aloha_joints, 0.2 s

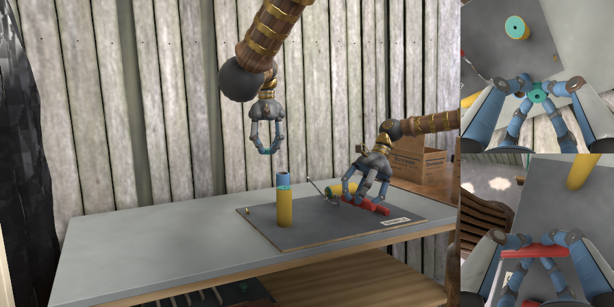R joints 76 33 -108 86 71 -69 52, 508 -124 83, -11 60 -79, 78 -44 -45, 33, tips 0 -27 177, 25 -3 176, -4 26 177, -26 4 177. L joints 25 43 -64 80 37 -99 -33, 727 99 251, 1 0 -100, -31 95 0, 32, tips 0 26 178, 25 0 178, 0 -25 178, -26 0 178. Torso joints 600. Base. Camera -389 669 491, 92 -35 -20, -36 -93 -4
[0.429, 0.742, -1.111, 1.395, 0.654, -1.730, -0.578, 0.16, 0.000, 0.026, 0.178, 0.025, 0.000, 0.178, 0.000, -0.025, 0.178, -0.026, 0.000, 0.178, 1.319, 0.583, -1.892, 1.504, 1.245, -1.201, 0.908, 0.17, 0.000, -0.027, 0.177, 0.025, -0.003, 0.176, -0.004, 0.026, 0.177, -0.026, 0.004, 0.177, 0.600, 0.000, 0.000, 0.000]

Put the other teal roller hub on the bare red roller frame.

[0.361, 0.777, -1.102, 1.408, 0.694, -1.766, -0.615, 0.09, 0.000, 0.019, 0.175, 0.015, 0.000, 0.173, 0.000, -0.016, 0.173, -0.016, 0.001, 0.173, 1.337, 0.544, -1.837, 1.419, 1.402, -1.233, 0.751, 0.09, -0.001, -0.010, 0.168, 0.004, 0.013, 0.164, 0.007, 0.003, 0.164, -0.001, -0.015, 0.162, 0.600, 0.000, 0.000, 0.000]
